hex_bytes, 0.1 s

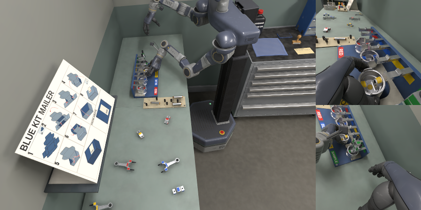R -113 833 1476, 22 97 14, -81 26 -53, 96, tips 15 -12 123, 21 106 124, 4 106 125, -13 107 122, -28 104 102. L -176 1027 1210, -67 74 2, 4 0 100, 61, tips 16 -9 125, 24 -86 126, 7 -86 125, -10 -43 56, -22 -42 51. Base. Camera 1074, -7 77 64, 100 9 0

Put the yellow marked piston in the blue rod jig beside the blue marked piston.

80080080080080080000080080080080080080080080080080080080080080080083980483F800800800831800800800800800800800800800800800800800800800800800800
